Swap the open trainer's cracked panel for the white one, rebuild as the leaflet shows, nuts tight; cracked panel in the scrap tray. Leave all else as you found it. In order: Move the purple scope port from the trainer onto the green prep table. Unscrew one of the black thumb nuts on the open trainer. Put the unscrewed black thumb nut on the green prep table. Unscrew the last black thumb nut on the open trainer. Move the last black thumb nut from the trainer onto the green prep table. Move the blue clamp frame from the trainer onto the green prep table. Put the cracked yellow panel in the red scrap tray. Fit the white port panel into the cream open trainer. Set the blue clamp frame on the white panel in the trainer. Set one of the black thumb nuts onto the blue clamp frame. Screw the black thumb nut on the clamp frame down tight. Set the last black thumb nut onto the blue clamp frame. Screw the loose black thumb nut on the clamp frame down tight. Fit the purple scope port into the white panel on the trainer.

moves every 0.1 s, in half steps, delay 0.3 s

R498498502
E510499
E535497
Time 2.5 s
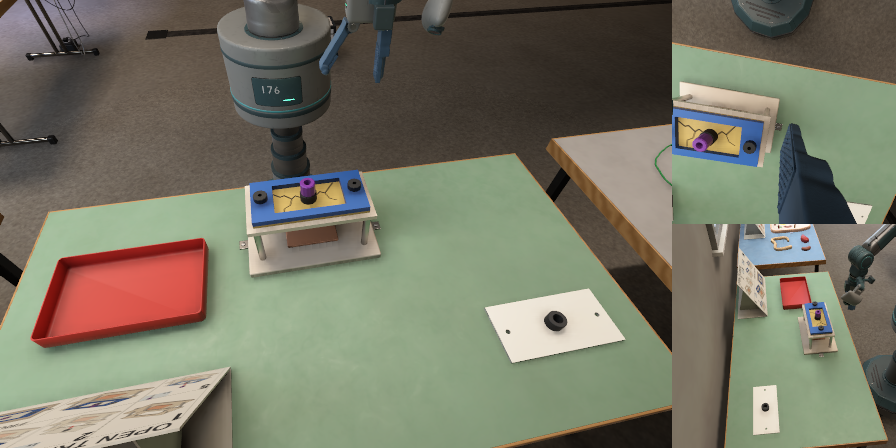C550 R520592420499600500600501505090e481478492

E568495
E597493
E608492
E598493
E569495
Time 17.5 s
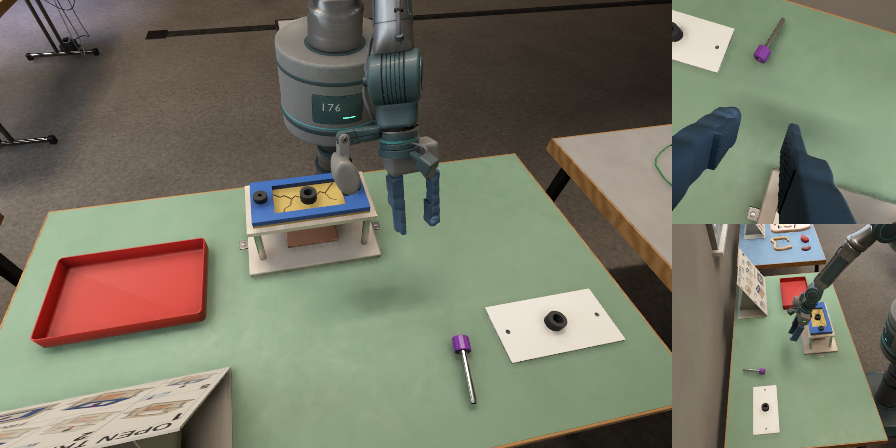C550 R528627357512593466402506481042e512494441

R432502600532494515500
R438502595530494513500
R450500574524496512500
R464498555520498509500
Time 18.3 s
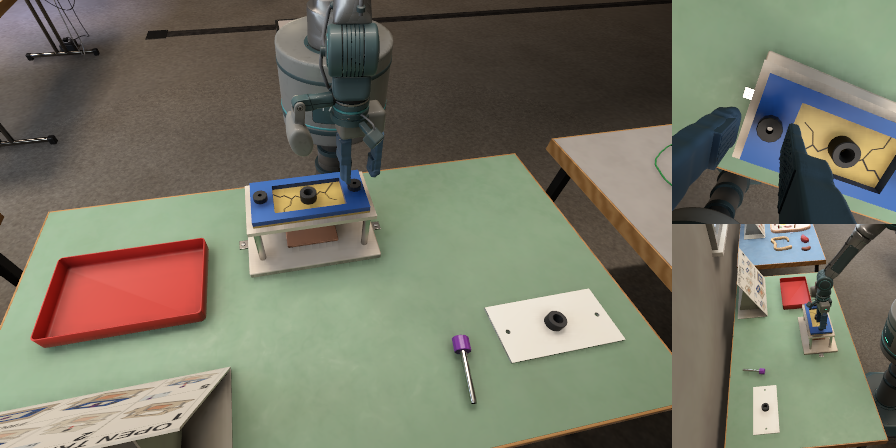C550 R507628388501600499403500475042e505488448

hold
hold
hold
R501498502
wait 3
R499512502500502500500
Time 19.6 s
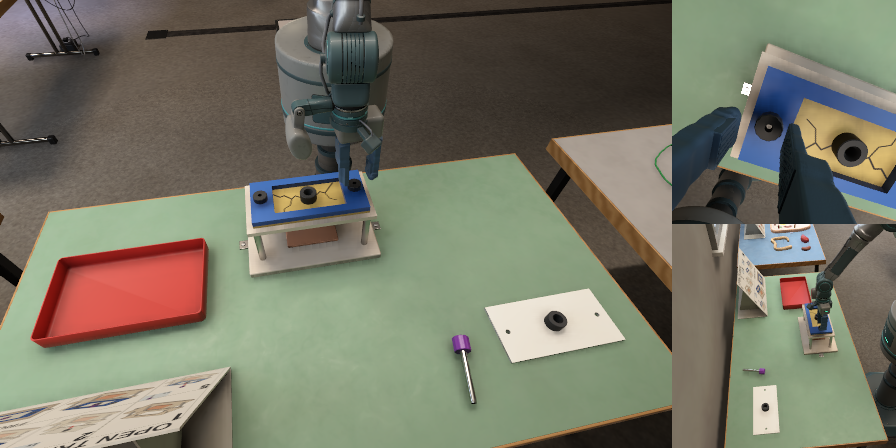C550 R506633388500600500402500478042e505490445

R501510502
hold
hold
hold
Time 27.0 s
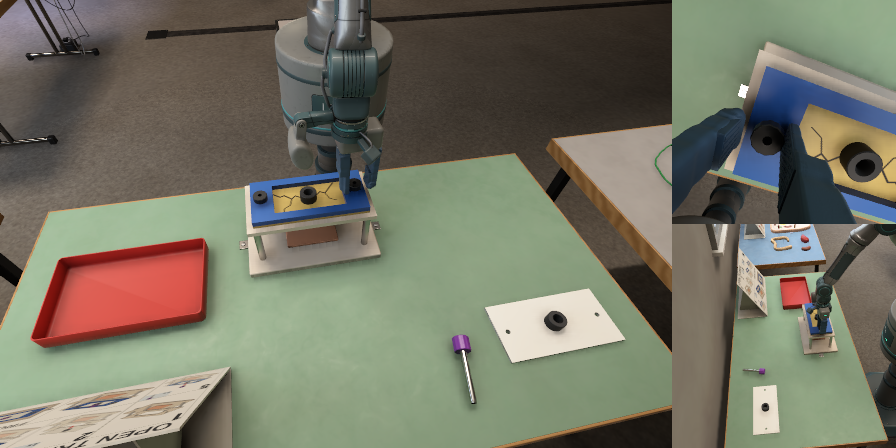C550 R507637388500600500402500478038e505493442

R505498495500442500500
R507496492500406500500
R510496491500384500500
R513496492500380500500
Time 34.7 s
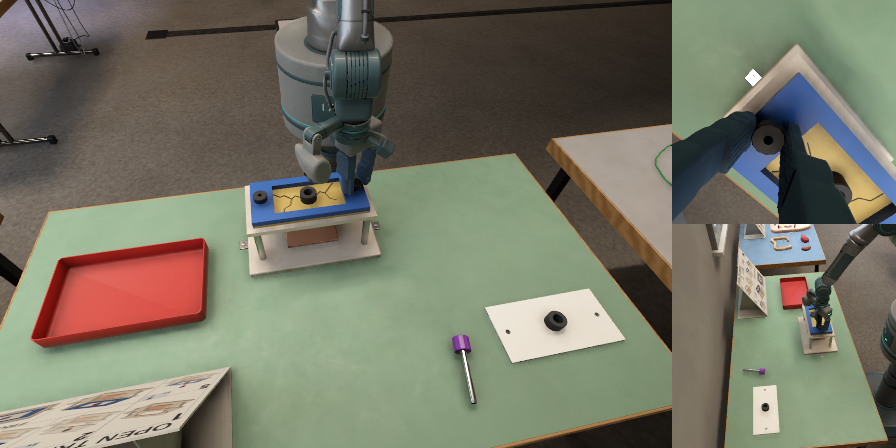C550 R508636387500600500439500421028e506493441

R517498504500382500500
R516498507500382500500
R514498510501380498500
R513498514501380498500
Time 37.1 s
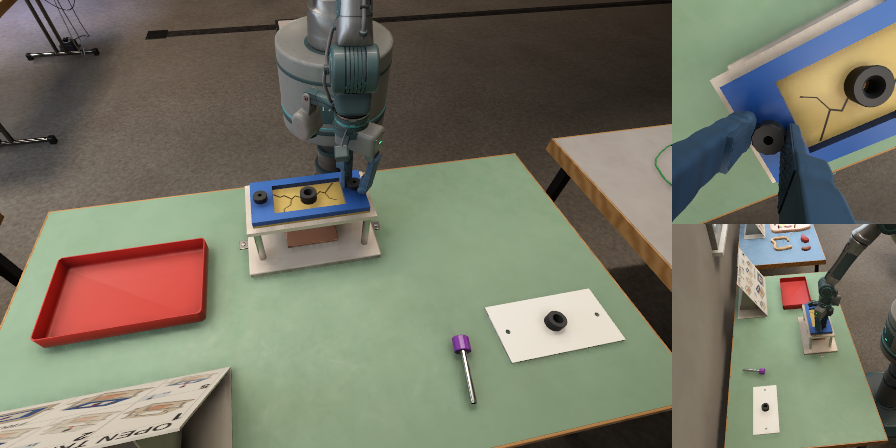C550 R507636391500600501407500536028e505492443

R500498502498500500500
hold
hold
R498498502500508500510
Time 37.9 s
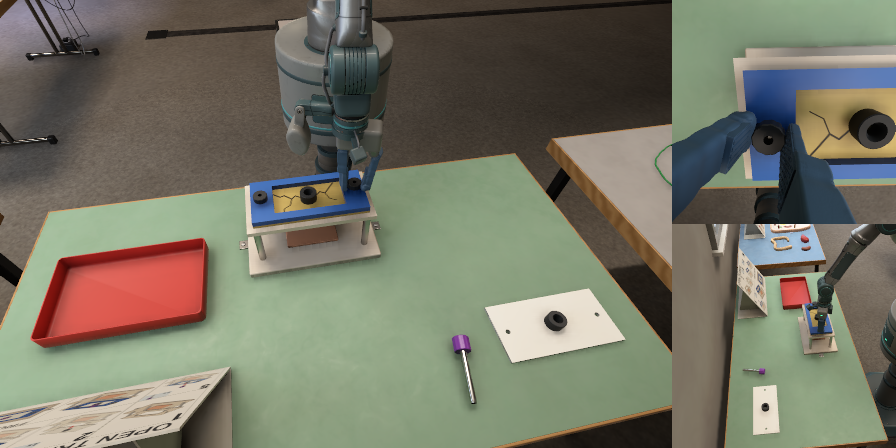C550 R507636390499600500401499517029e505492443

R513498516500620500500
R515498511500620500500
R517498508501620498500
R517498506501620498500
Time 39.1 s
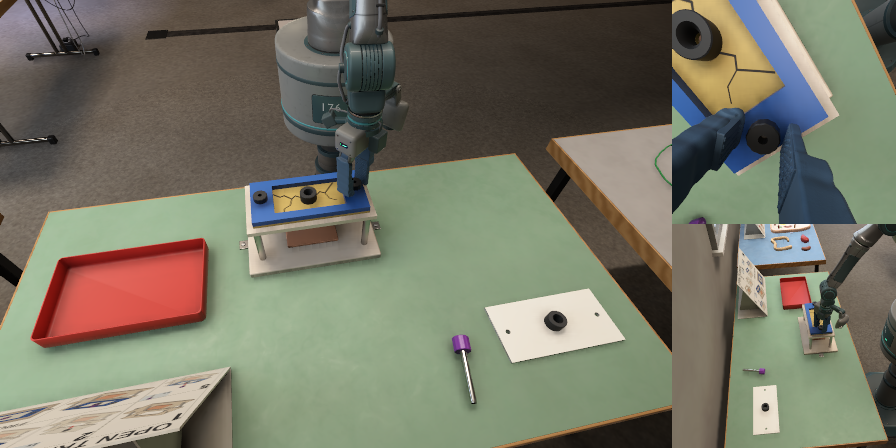C550 R514636392499600500580501560038e510491444

R498496484500620498500
R493498486500620500500
R490498486500620500500
R487498489500620500500
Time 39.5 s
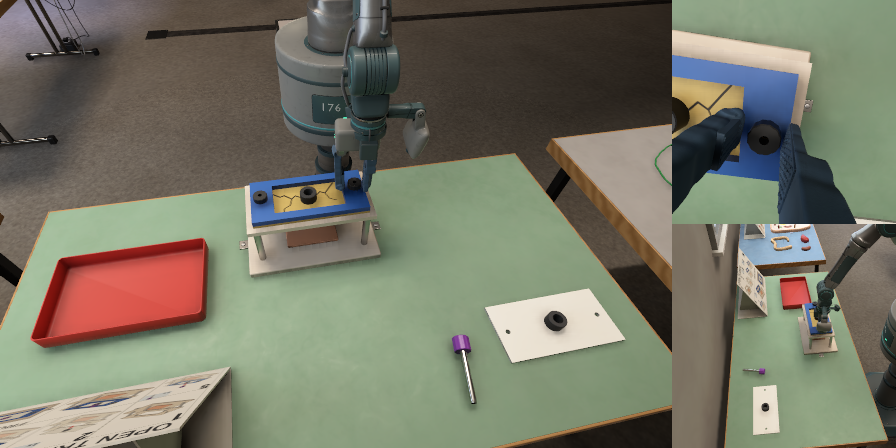C550 R515636388500600501598500482038e510493442

R485498492499620498500
R484496495498620499500
R481496498498618499500
R481498502500618500500
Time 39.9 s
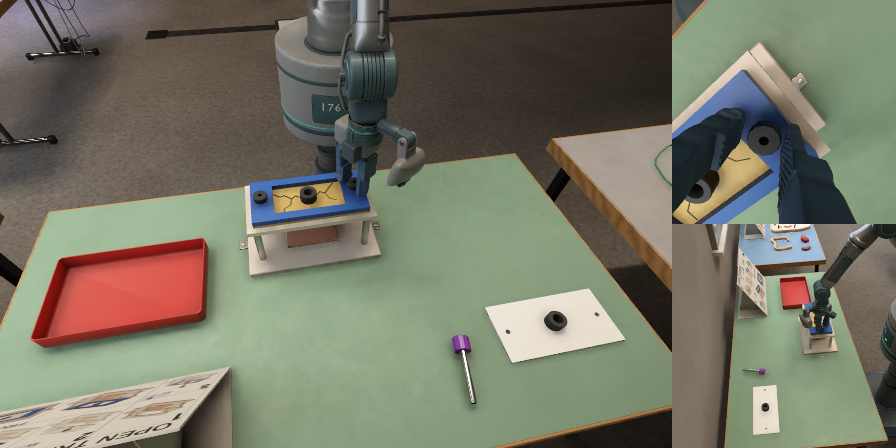C550 R513636386500600501552501414038e508494441

R482498505500620500500
R484498511500620500500
R486496512500618500500
R492498517500618500500
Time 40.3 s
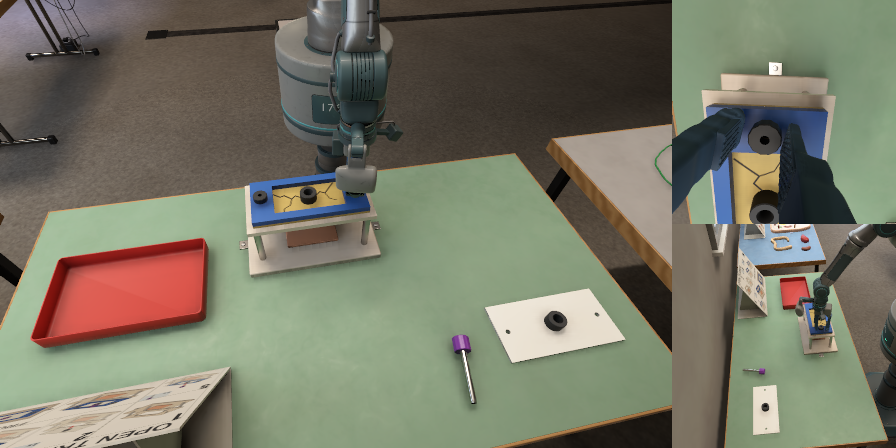C550 R509636385500600500472500404038e506494441

R496498518500612500500
R499498513502574501500
R500498506
R501498502500504500500
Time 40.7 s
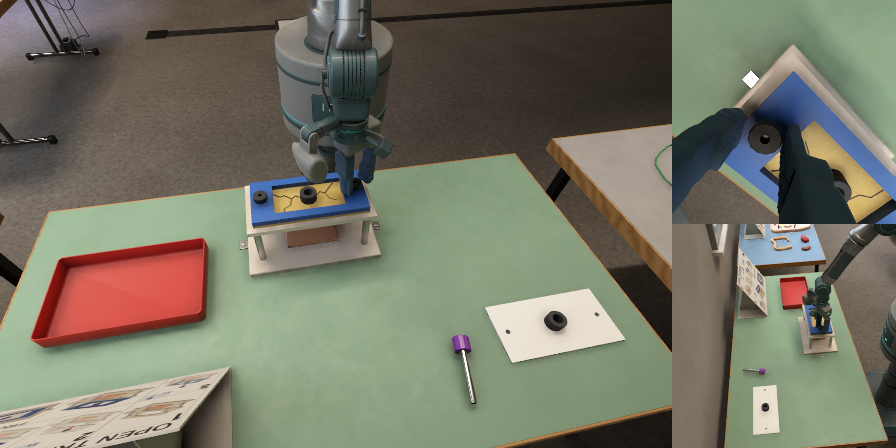C550 R507636388500600500410500456038e505492442

hold
R501498502500500500500
hold
hold
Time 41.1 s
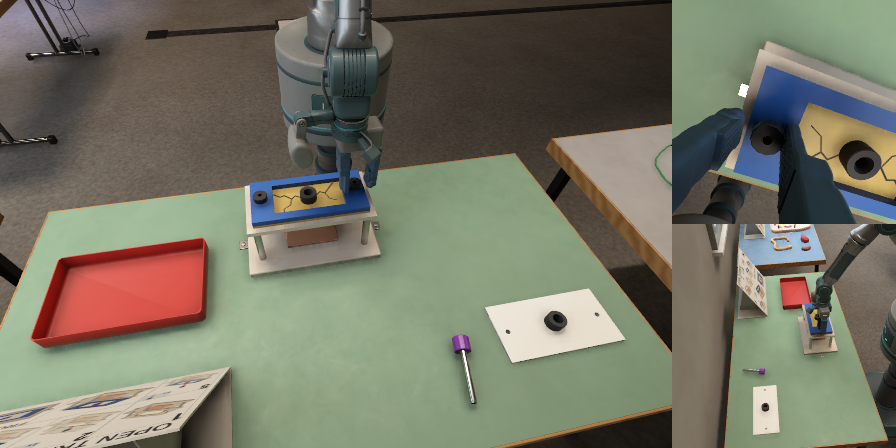C550 R507636389500600500403500478038e505492442

R502498500500492500462
R502498499500478500500
R505498495500442500500
R509498492500406500500
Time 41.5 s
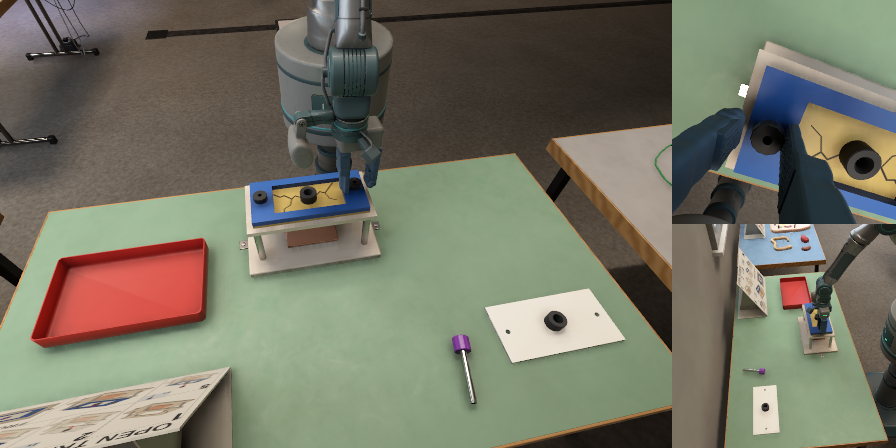C550 R507636389500600500403500478038e505492442

R510498491500384500500
R513498492498378499500
R514498495499378499500
R515498498500380500500
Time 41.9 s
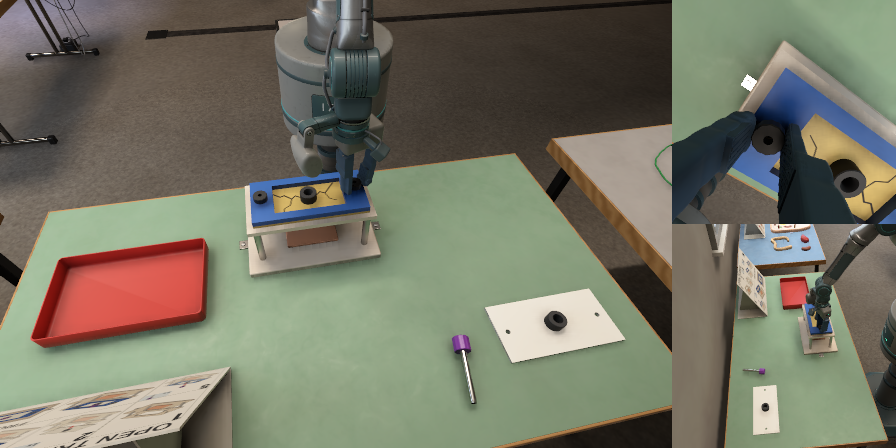C550 R508636387499600500423500436028e506493442

R516498503500380500500
R517498506500380500500
R515498509500380500500
R514498510500380500500
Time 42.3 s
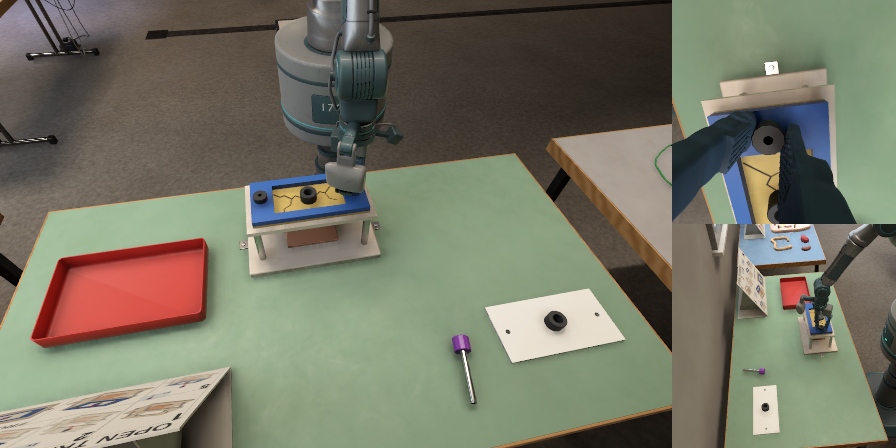C550 R510636386499600500496500400028e508493441

R513498514500380500500
R510498516501380498500
R506498518502380499500
R502498519500380500500
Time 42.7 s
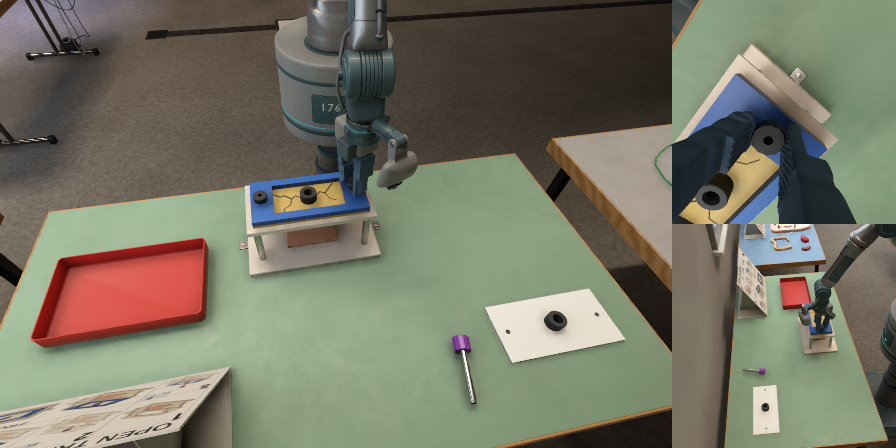C550 R513636387499600500572500430028e509493442

R500498518500382502500
R497498518502382502500
R493498517502382502500
R491498516501380503500
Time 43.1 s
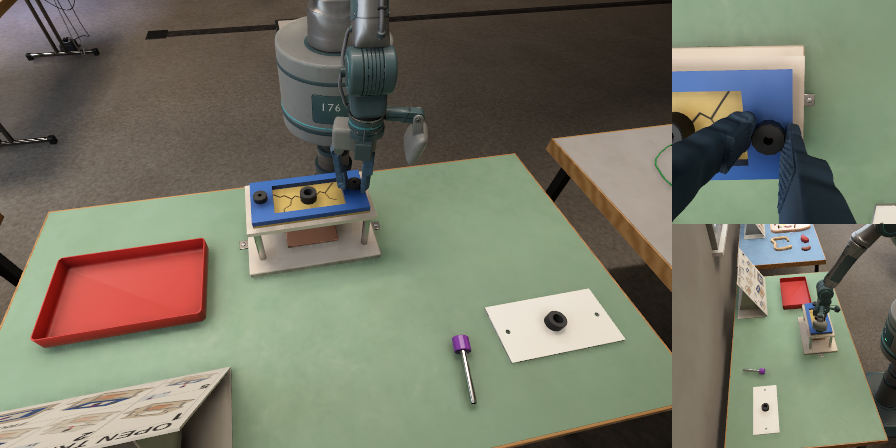C550 R514636389500600499600500507028e509492443

R488498514501380503500
R486498511500380503500
R485498507499380503500
R484498504499380503500
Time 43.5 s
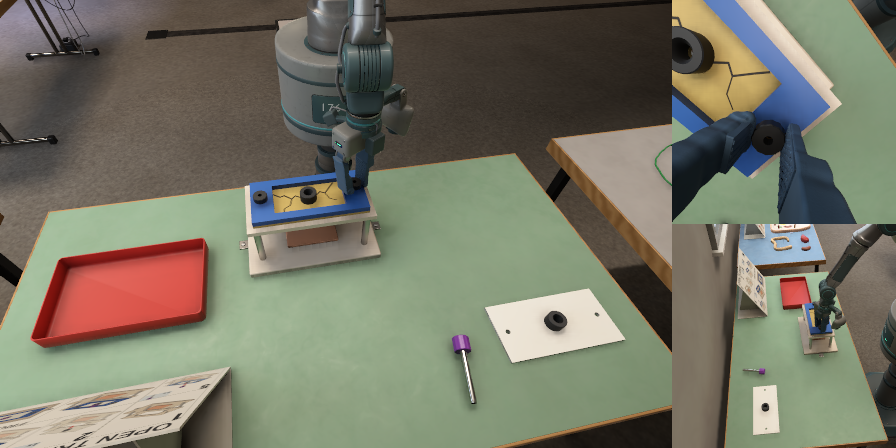C550 R513636392501600500562500578028e508491444

R484498500499380504500
R486498497498380504500
R487498494497382503500
R489498492497382501500
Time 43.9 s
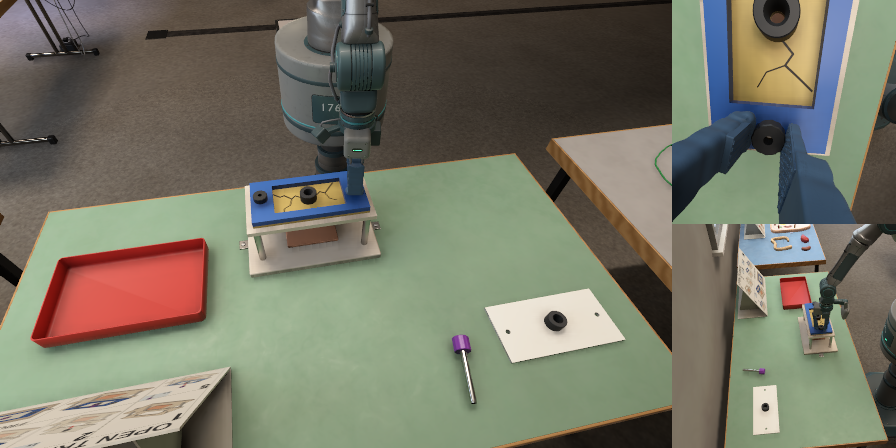C550 R510636393501600501483499599028e507491444

R490498490497380500500
R494498489497388500500
R496498493497426499500
hold
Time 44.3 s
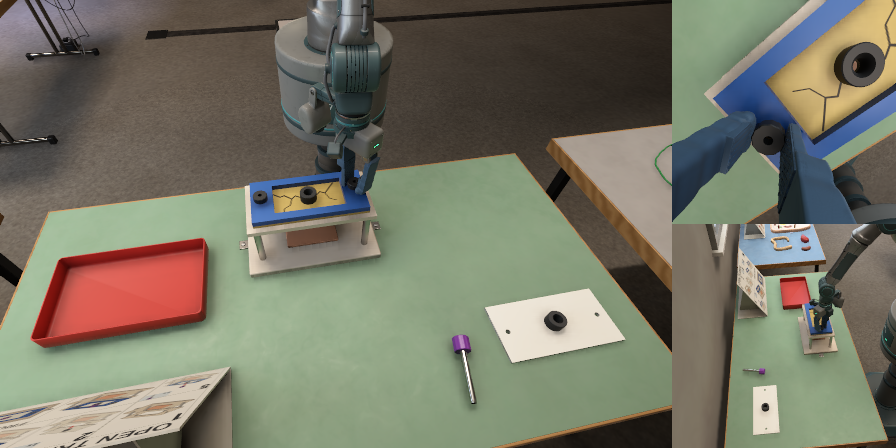C550 R508636391500600501416499554028e506491443

hold
R500498502498500500500
hold
hold
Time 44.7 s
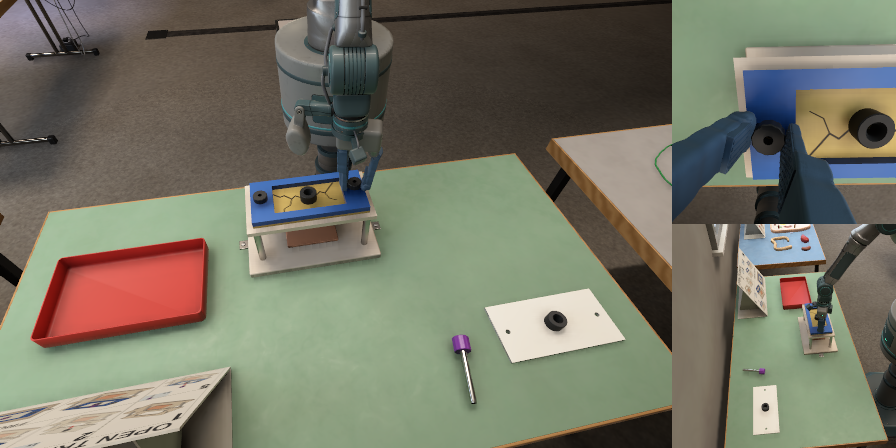C550 R507636390500600501401500514028e505492443

hold
R498498502500508500510
R497498504500522500500
R498498510500562498500
R501496516498600498500
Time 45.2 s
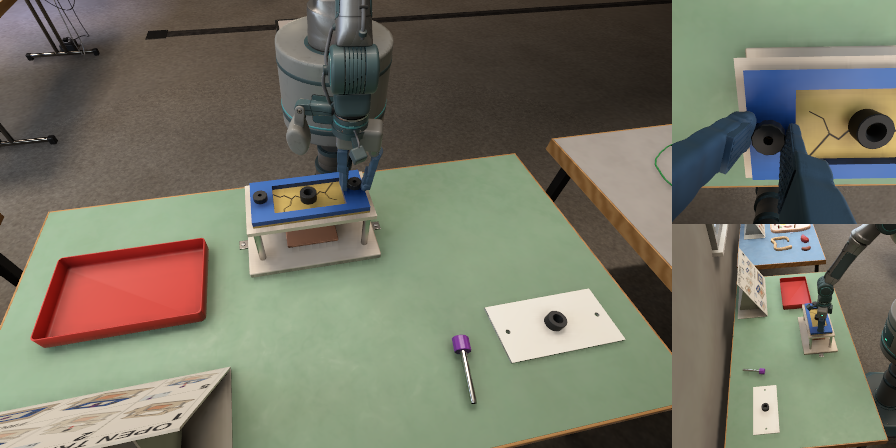C550 R507636390499600500401499514028e506492443

R508496518500620500500
R514498517500624500500
R518500511501626499500
R519498508501626498500
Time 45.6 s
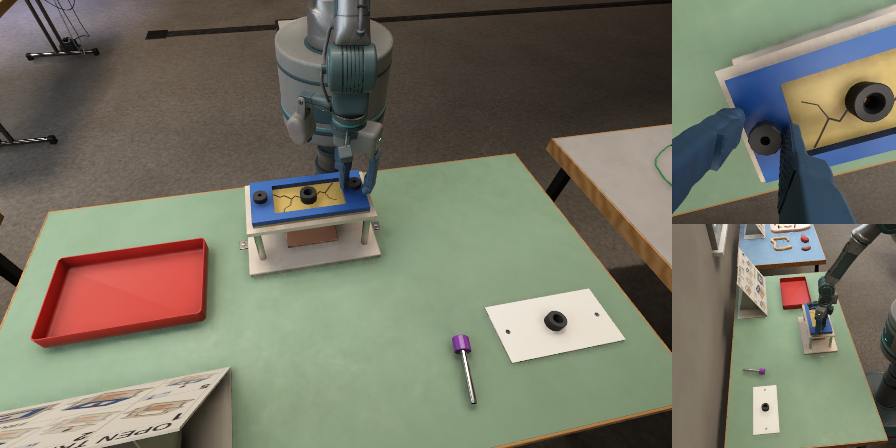C550 R507636392500600500419500559038e506491444

R517498505501626498500
R518498501500626500500
R518498495500626498500
R516498491499624498500
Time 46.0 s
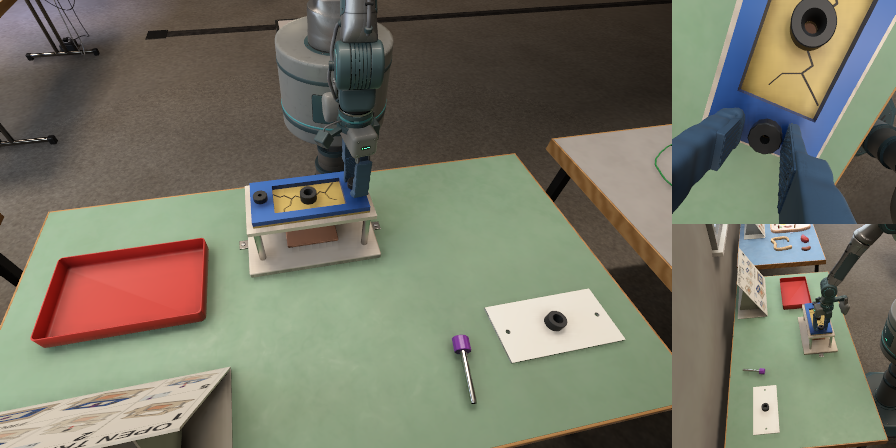C550 R510636394500600500494500600038e508490445

R512498489499624498500
R510498487500626500500
R507496485501626498500
R503496484501626498500
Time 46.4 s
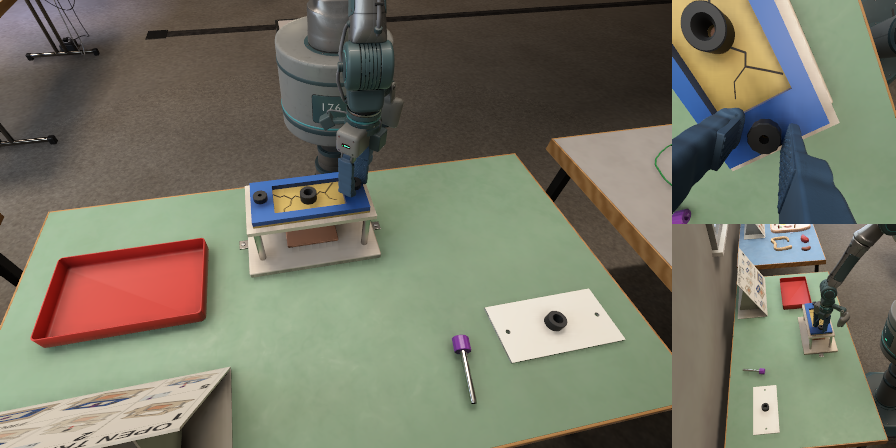C550 R514636392500600500572500569038e509491444

R498496483498626498500
R494498486498624500500
R489498488500624500500
R487498491499618498500
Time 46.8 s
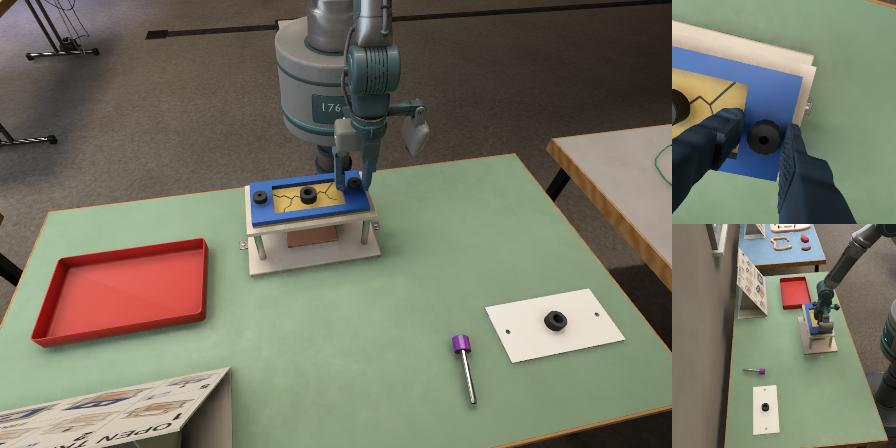C550 R515636389500600500599500488038e510492442

R489498496499578498500
hold
R501498503500504500500
R501498503
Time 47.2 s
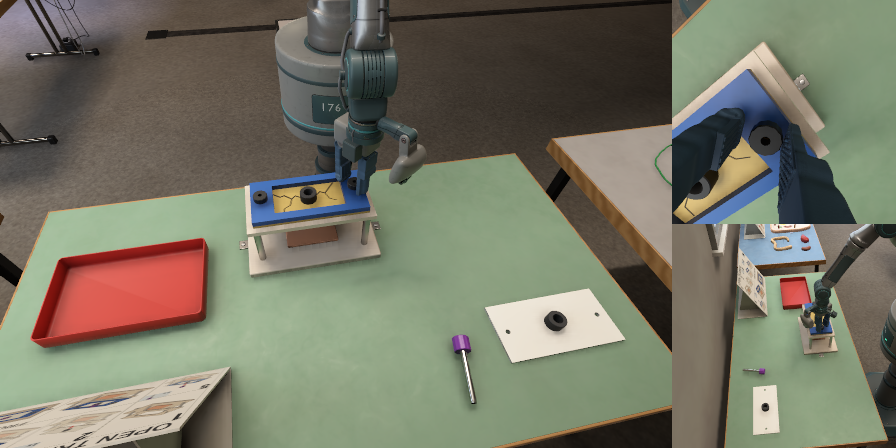C550 R513636386500600500558500419038e508493442

hold
R499498502499494502462
R500498504499488502500
R503498507500460500500
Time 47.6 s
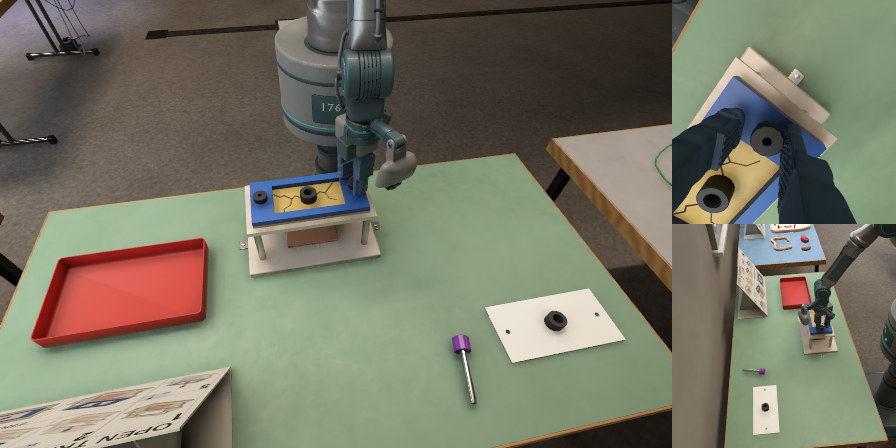C550 R513636386500600500553500415038e508493441

R506496512500420500500
R509496515500388500500
R507496517501374501500
R504498519501372502500
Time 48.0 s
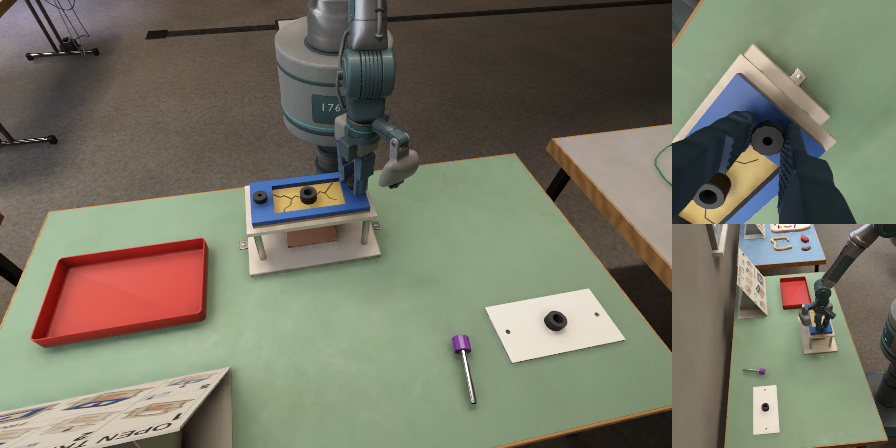C550 R513636387500600500568500427028e509493442

R499498519501374502500
R497498518500376502500
R493498517500374502500
R490496515499374504500
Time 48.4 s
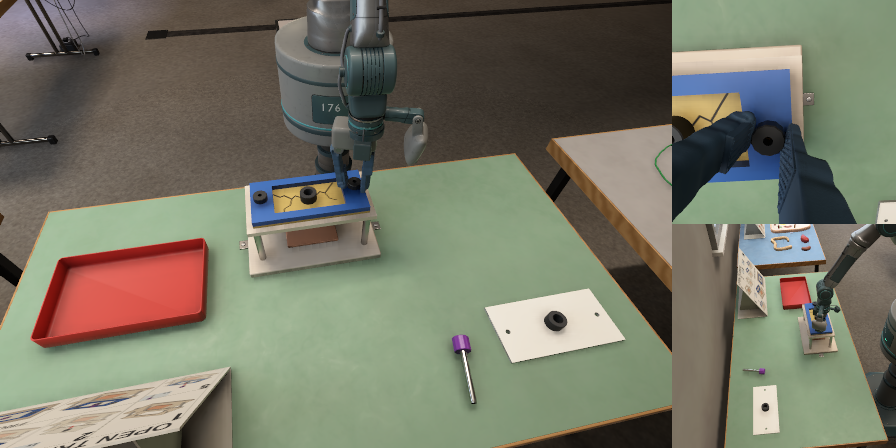C550 R514636389501600499600499504028e509492443

R487496513499374504500
R487496510498374504500
R485494506499374503500
R484494501499374503500
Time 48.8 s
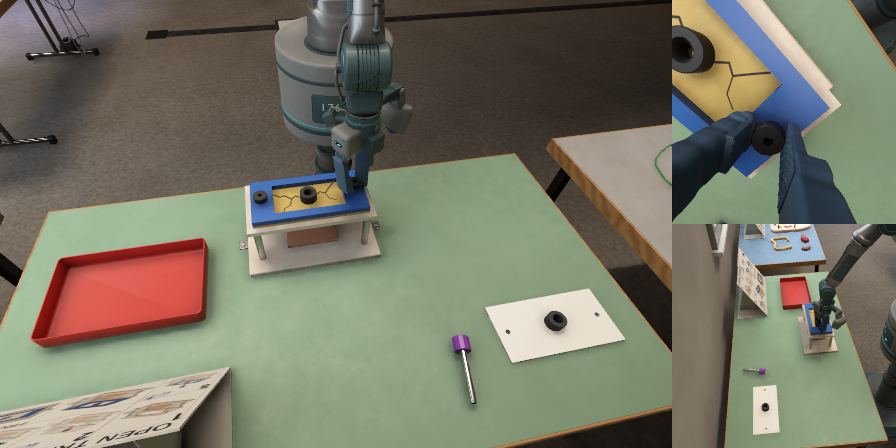C550 R513636392501600500561500580028e508491444

R484494500500374502500
R488494499500400502500
R494494498500448500500
hold
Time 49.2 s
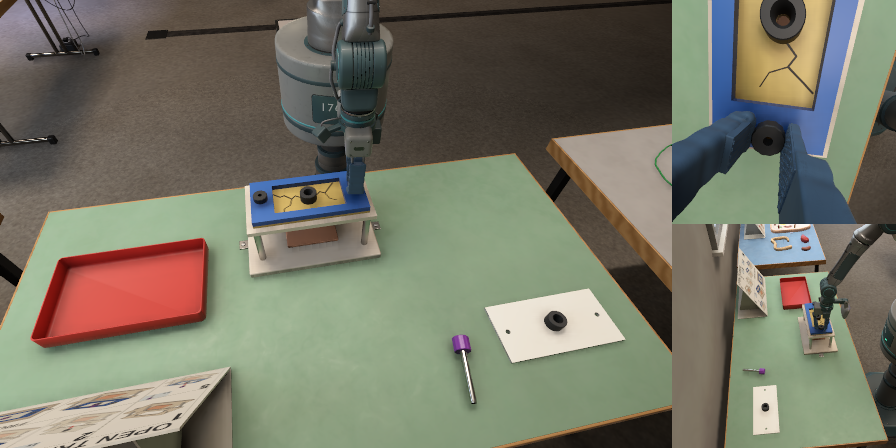C550 R510635393500600500477500597028e507490445

hold
hold
R501478503
R504460498500506500500
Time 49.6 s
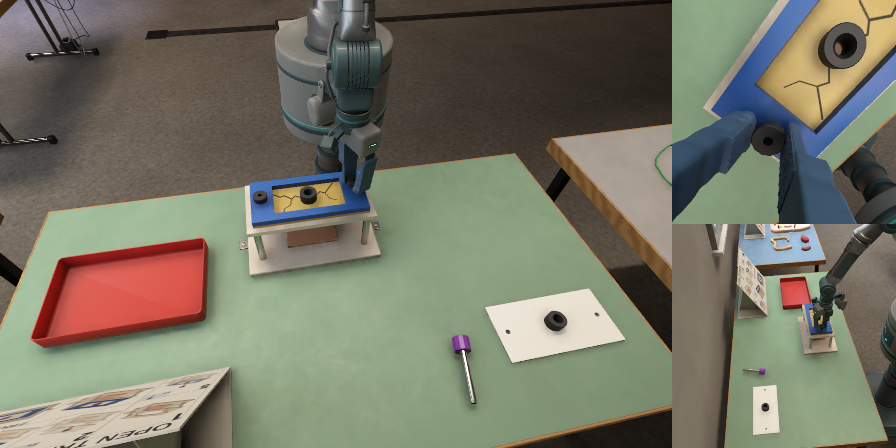C550 R509635392500600500446500584028e506490445

R520458472500528500500
R538472446500556500500
R553490424500578500500
R557502417500588500500
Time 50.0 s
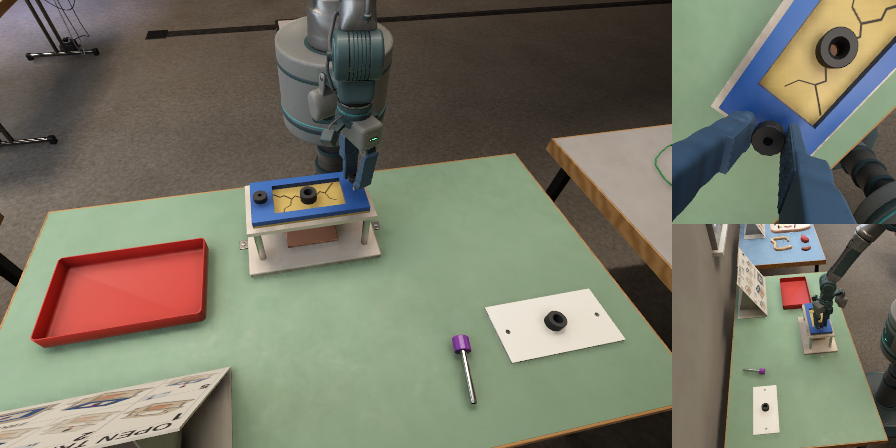C550 R510629391500600500452500588028e507488447

R554514421499594498500
R550522428498594498500
R545534438498594498500
R539544444498594499500
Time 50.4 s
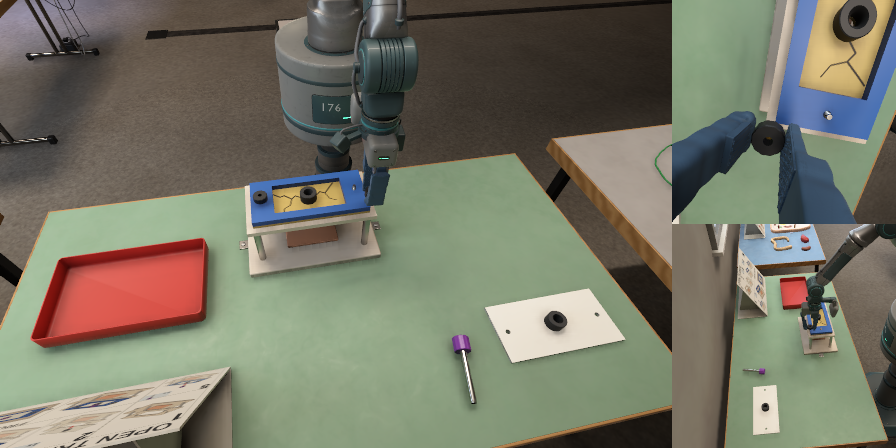C550 R521629374499600501509499600028e513495439

R533556451497596499500
R529566457499596498500
R524576464499594499500
R520582470498594499500
